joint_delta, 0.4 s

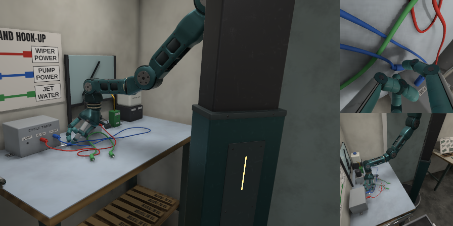R joints -49 34 51 0 -85 -67, 351 446 18, -29 58 -76, -34 68 64, 32, tips 0 29 106, 19 11 152, -19 11 153. Torso joints 726. Base. Camera -666 398 391, 91 -33 -24, -33 -94 5

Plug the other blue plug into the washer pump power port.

R499504473499523502499t500500499i501500499m500500500 B500500500
